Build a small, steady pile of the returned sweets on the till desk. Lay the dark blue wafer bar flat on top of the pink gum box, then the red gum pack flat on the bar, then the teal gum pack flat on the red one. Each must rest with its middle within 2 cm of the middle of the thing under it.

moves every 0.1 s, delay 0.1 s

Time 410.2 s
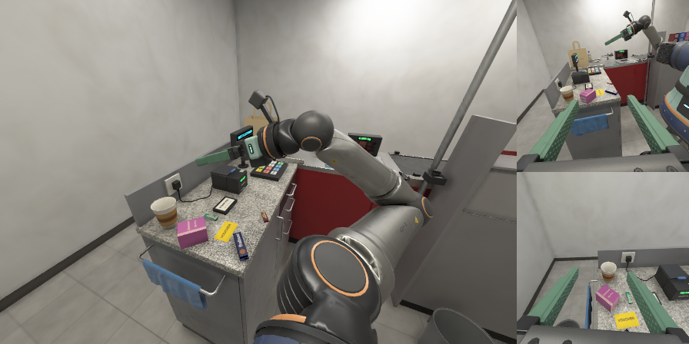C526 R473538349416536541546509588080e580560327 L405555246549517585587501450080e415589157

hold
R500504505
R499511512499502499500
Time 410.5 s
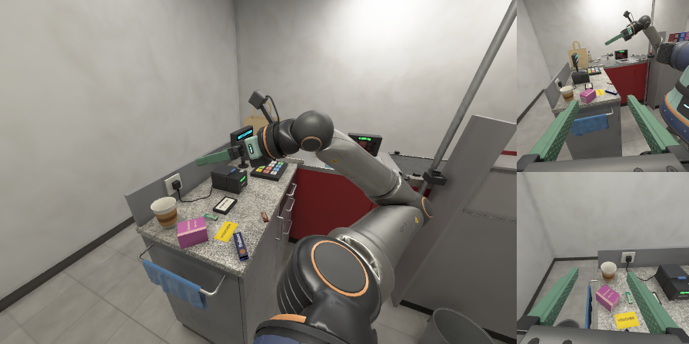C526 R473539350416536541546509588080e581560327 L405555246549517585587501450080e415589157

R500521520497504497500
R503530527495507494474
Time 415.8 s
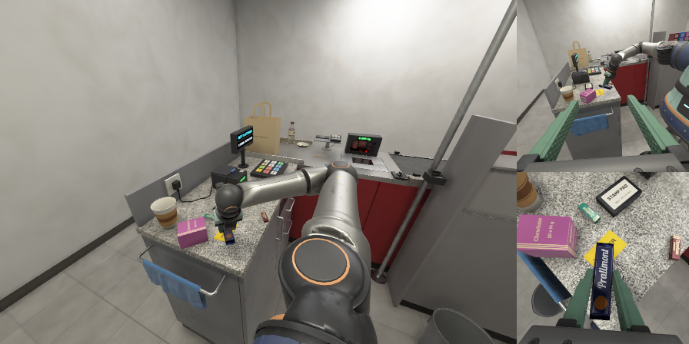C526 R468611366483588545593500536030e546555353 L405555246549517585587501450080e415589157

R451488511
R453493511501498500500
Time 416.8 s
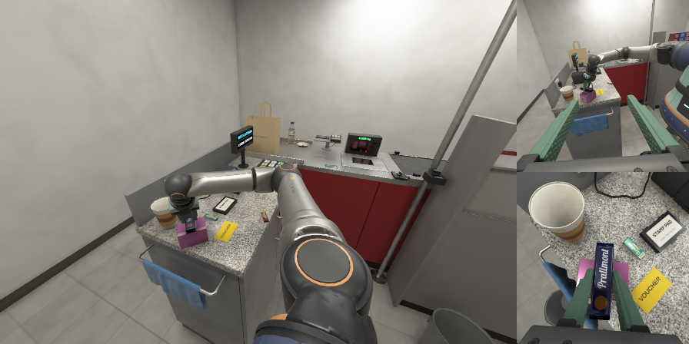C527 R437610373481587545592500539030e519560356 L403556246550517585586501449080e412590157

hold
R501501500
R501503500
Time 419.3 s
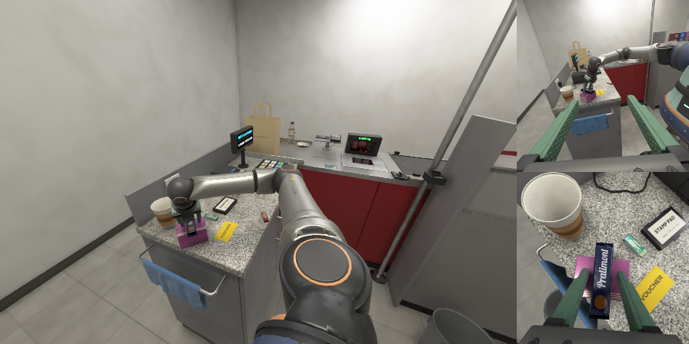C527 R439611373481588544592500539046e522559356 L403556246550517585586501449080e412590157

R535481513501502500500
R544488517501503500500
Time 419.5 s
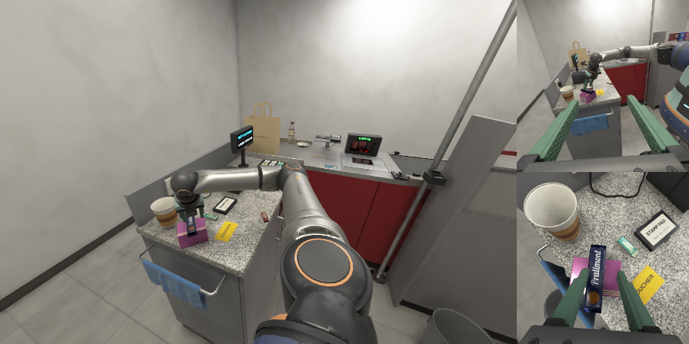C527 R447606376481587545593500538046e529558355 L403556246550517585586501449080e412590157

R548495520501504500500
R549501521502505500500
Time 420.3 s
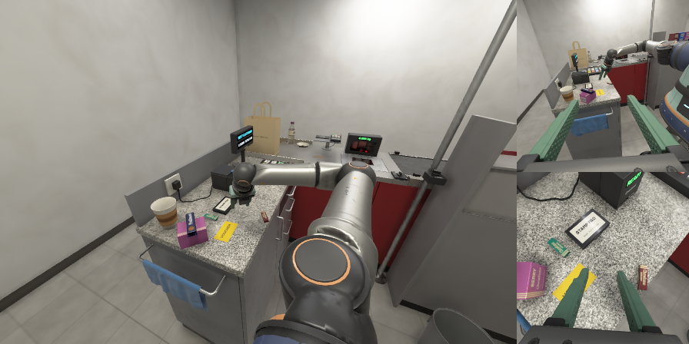C526 R488609393486585550596500527046e566551342 L405555246549517585587501450080e415589157

R542521518502504500500
R535522515501504500500
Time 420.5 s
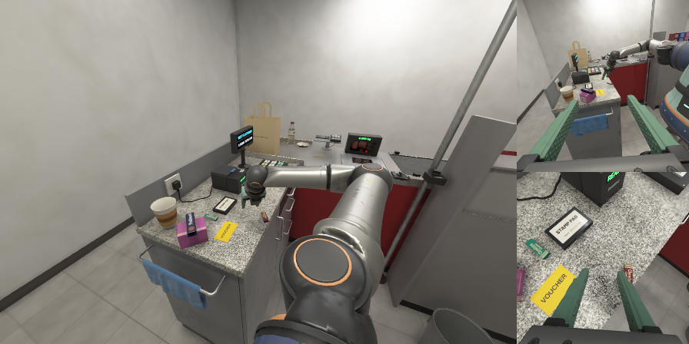C526 R498613397488585552597499524046e570550338 L405555246549517585587501450080e415589157

R528522512501503500500
R517520508
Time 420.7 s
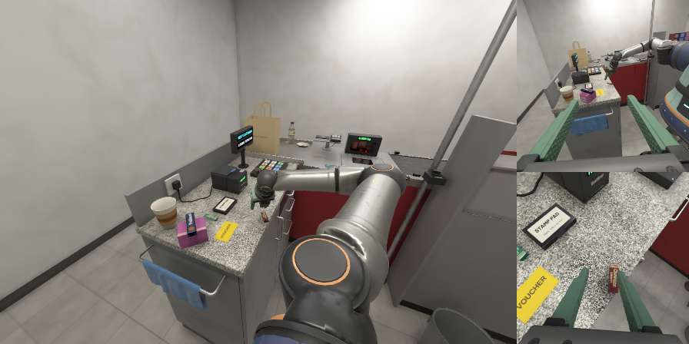C526 R505618400489584553598499521046e572549336 L405555246549517585587501450080e415589157

R508516504
R502510501
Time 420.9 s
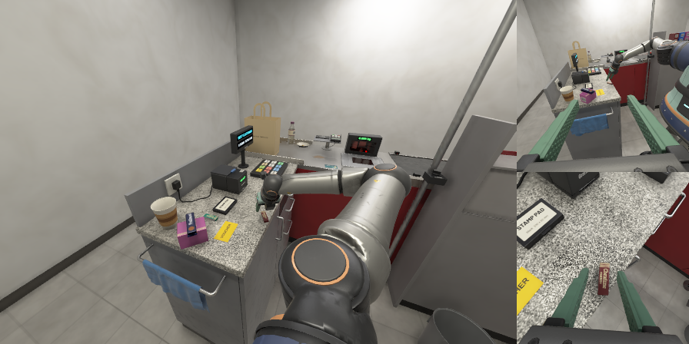C526 R508622401489584553598499520046e572549336 L405555246549517585587501450080e415589157

hold
R500500500
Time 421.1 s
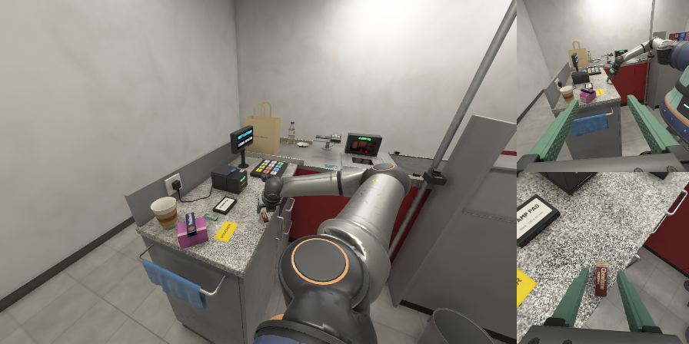C526 R508624402489584553598499520046e572549336 L405555246549517585587501450080e415589157

hold
R500500500500500500497
R500502500
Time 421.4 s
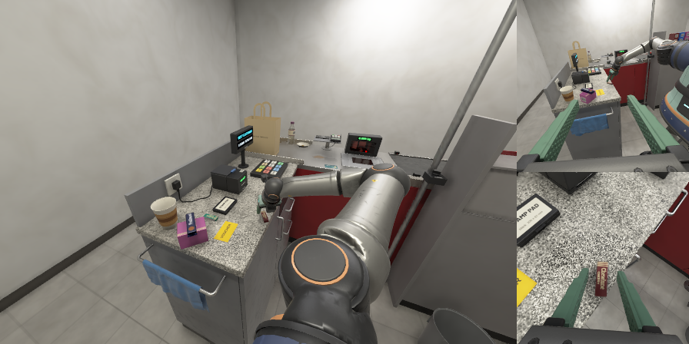C526 R508624402489584553598499520046e572549336 L405555246549517585587501450080e415589157

R500504500
R500504501500500501497
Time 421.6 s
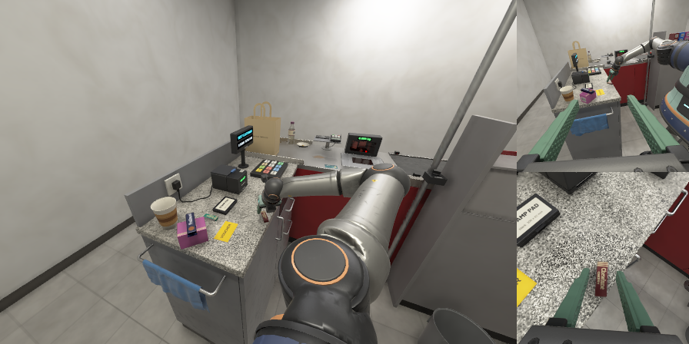C526 R508625402489584553598499520043e572549336 L405555246549517585587501450080e415589157

R500504501500499501500
R500505500500499500497
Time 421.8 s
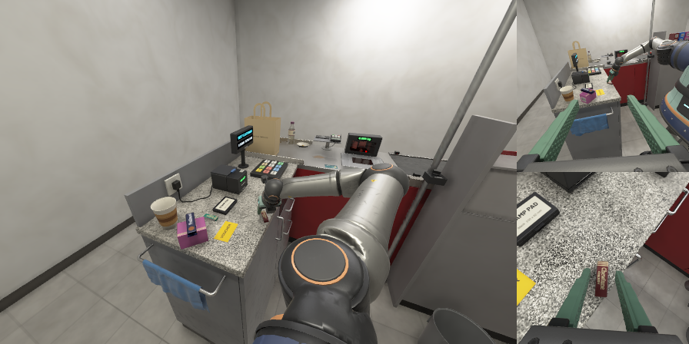C526 R508625402489584553598500521040e572549336 L405555246549517585587501450080e415589157

R500505500
R499505500500500500497
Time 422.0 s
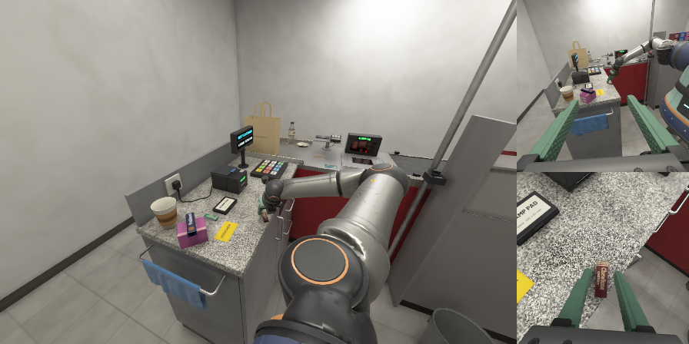C526 R508626402488584553598500521037e572549337 L405555246549517585587501450080e415589157

R499505500
R500505500500500500497
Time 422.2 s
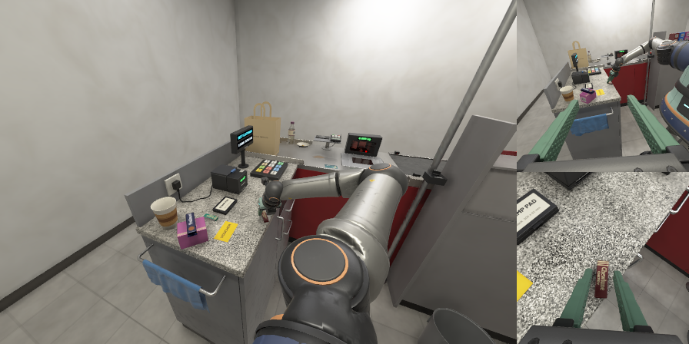C527 R507629401489584553598500520034e570550335 L403556246550517585586501449080e412590157

R500504500
R500502500500500500497
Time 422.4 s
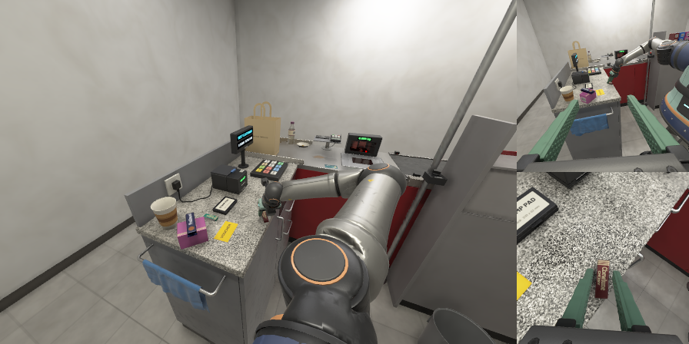C526 R508629402488584553598500521031e571549337 L405555246549517585587501450080e415589157

hold
R500500500500500500497
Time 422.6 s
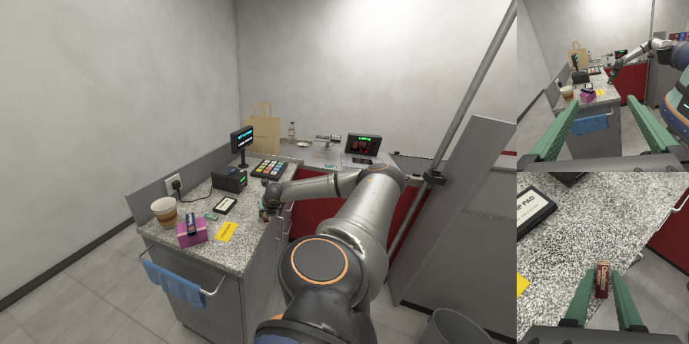C526 R508629402488584553598500521028e571549337 L405555246549517585587501450080e415589157

hold
R500500500500500500497
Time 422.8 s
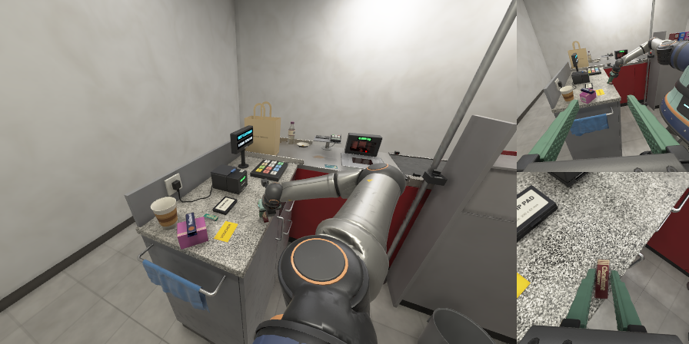C526 R508629402488584553598500521025e571549337 L405555246549517585587501450080e415589157

hold
R500500500500500500497
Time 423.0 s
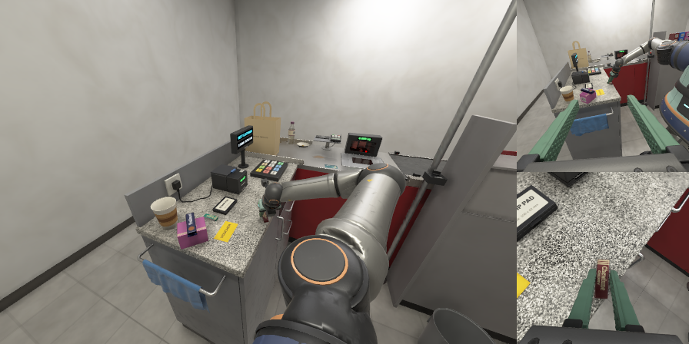C526 R508629402488584553598500521022e571549337 L405555246549517585587501450080e415589157

hold
hold
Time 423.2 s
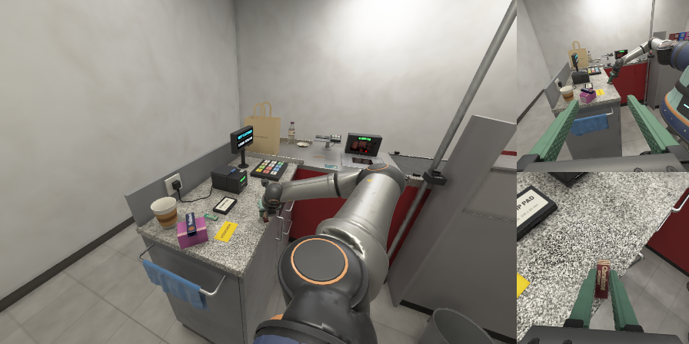C526 R508629402488584553598500521021e571549337 L405555246549517585587501450080e415589157

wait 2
R498491499
R495481498
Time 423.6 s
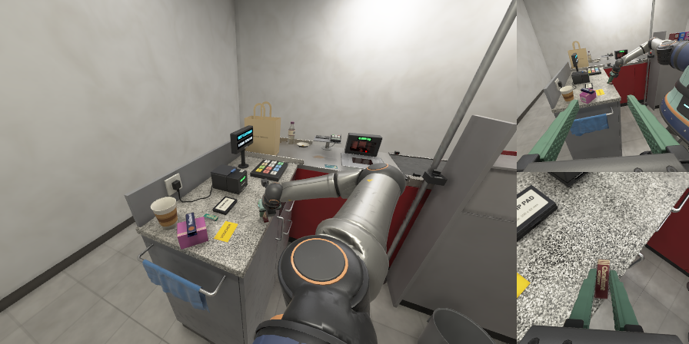C526 R508629402489584553598500521021e571549337 L405555246549517585587501450080e415589157

R487473494500499500500e502502498
R477468491500498500500
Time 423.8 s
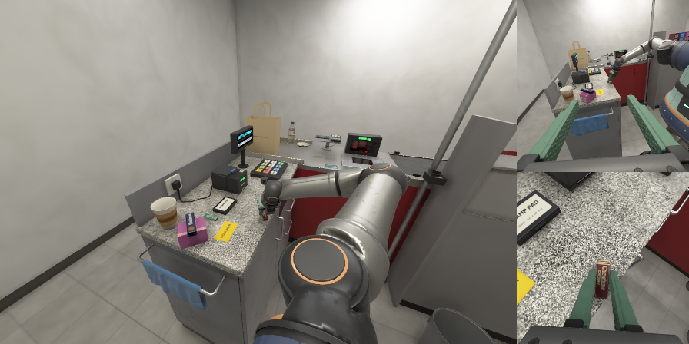C527 R506624400489584553598500520021e570550335 L403556246550517585586501449080e412590157

R467469486500497500500
R459472483500496500500
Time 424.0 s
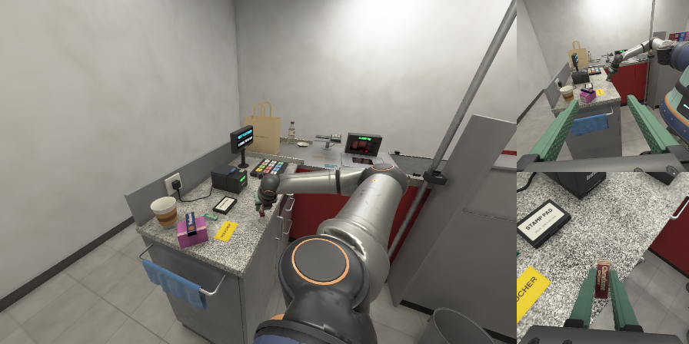C526 R501616399487584553597500523021e570549338 L405554246549517585587501450080e415589157

R455476481500496500500
R454481480500496500500
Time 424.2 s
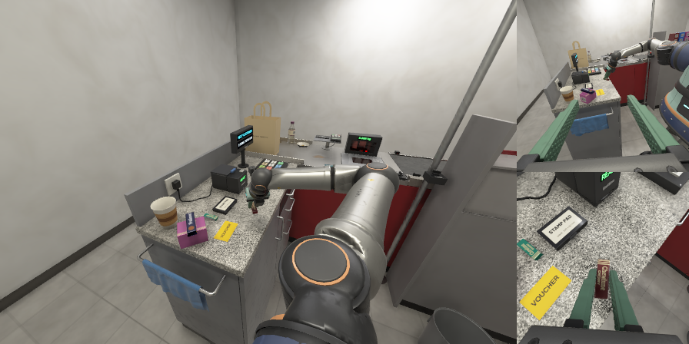C526 R491610395486584553596500526021e565550342 L405554246549517585587501450080e415589157

R451484480500495500500
R451487480500495500500
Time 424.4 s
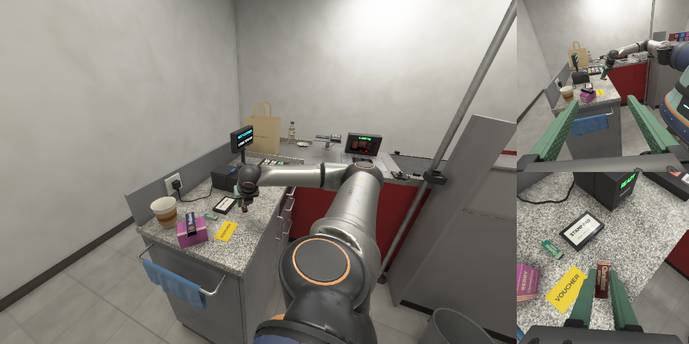C526 R478605389483584552595500531021e558552347 L405554246549517585587501450080e415589157

R451489480500496500500
R451491479500496501500
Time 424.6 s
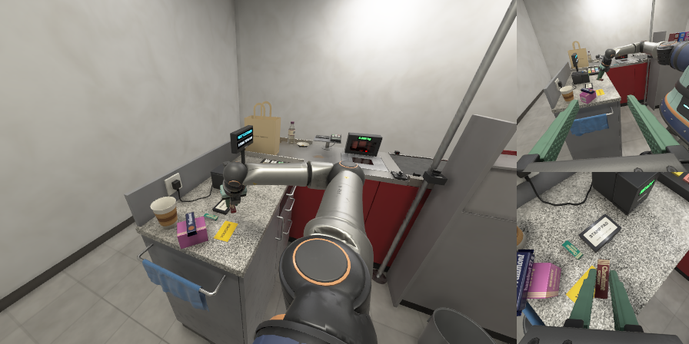C526 R470603386482584552594500533021e549554352 L405554246549517585587501450080e415589157

R451494479500495501500
R452497480500495500500e455505512
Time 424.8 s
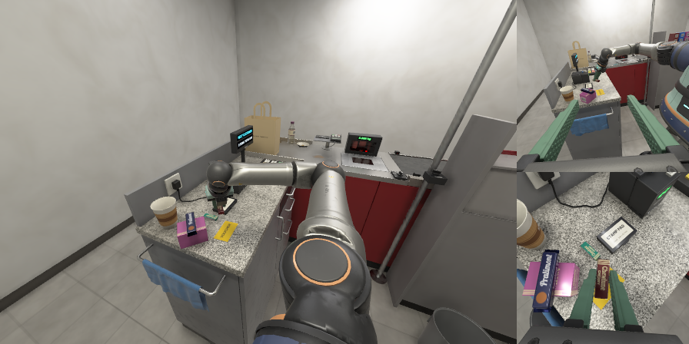C526 R459601381480584551593500536021e540556355 L405554246549517585587501450080e415589157

R456500482500497500500e456502509
R465503485500498501500
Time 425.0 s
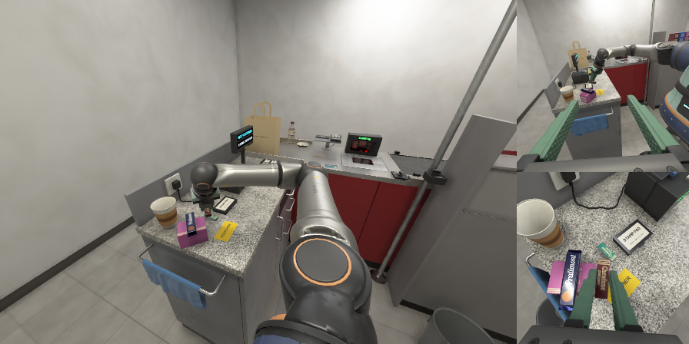C526 R449601377479584550592500539021e530556357 L405554246549517585587501450080e415589157

R475506489
R485509494500499500500
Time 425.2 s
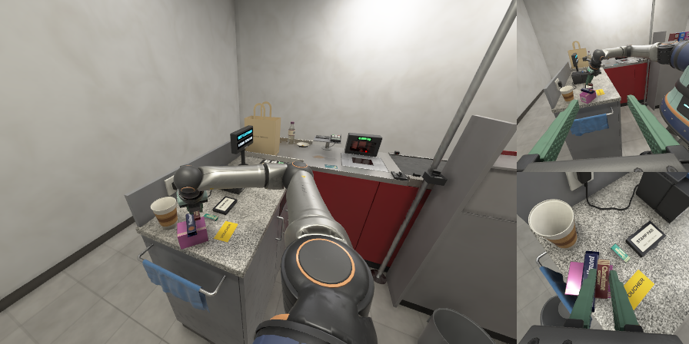C527 R441603374478584550592501539021e523558356 L403556246550517585586501449080e412590157

R493507497
R498502499
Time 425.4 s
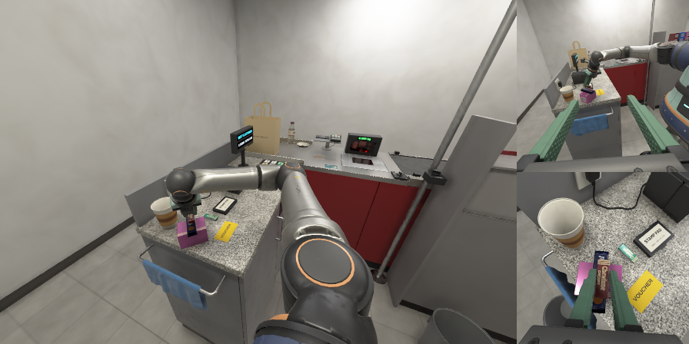C526 R439604373478584550591500541021e522558357 L405555246549517585587501450080e415589157

hold
hold
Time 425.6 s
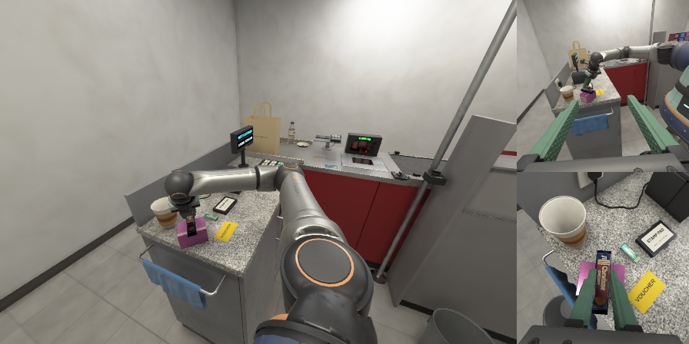C527 R438605372478584550592500540021e521559356 L403556246550517585586501449080e412590157

R500500500
R500502500
R500504501
